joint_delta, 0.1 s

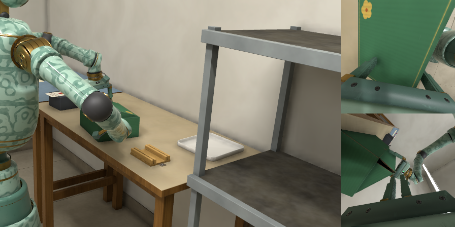R joints 21 72 -57 109 -3 54 -120, 378 -200 965, 34 94 10, -77 21 60, 13. L joints 90 7 -96 89 103 -95 8, 474 -34 928, 15 -4 -99, -96 23 -16, 110. Torso joints 334. Base. Camera -592 -1501 1472, 69 65 -30, 70 -71 8

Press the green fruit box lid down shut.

L491490502465540489475499 B500500500
